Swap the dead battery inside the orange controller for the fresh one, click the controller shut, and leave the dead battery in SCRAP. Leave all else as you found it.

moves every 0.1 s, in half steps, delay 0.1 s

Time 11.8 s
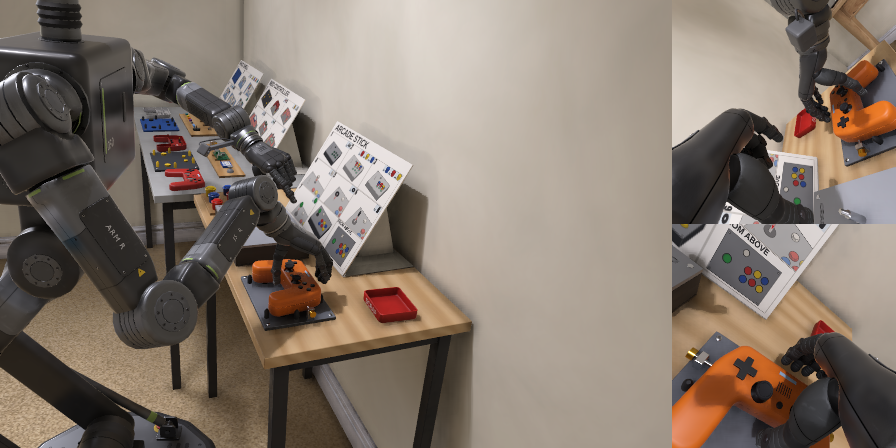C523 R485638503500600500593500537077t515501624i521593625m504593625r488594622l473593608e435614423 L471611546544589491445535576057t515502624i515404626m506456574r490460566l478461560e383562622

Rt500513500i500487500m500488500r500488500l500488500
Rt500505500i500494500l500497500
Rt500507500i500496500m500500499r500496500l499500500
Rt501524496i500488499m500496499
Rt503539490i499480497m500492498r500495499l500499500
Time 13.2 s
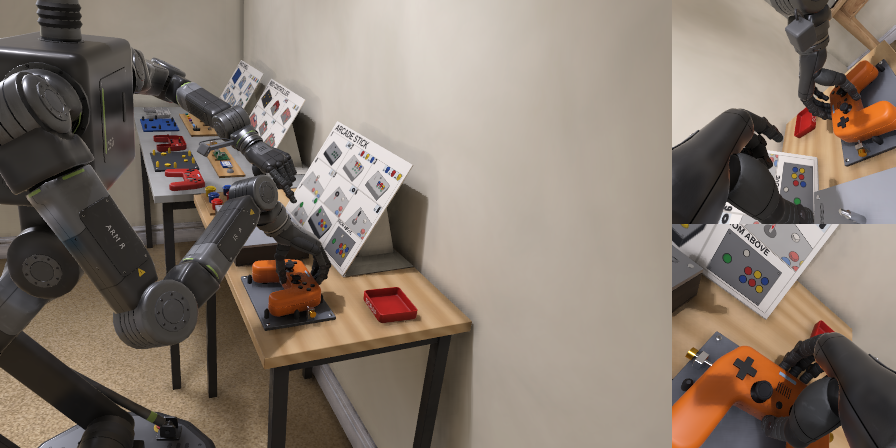C523 R485638503500600500593500538052t515514624i521581625m504581625r487582621l472577609e435614423 L471611546544589491445535576057t515502624i515404626m506456574r490460566l478461560e383562622

R500472498t502533492
R498468498t501532492
R500452498
R500448500e525484510
R500466500
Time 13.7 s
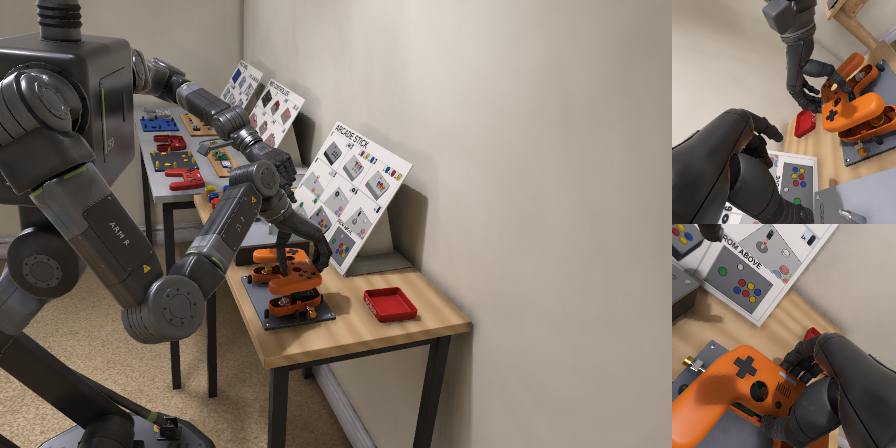C523 R485629503500600500592500538052t516514624i520581625m504581625r488581622l472577609e438613424 L471611546544589491445535576057t515502624i515404626m506456574r490460566l478461560e383562622

Rt500533492
hold
hold
R504480474501500494500
R506464450504500486500 L501498492502500500500
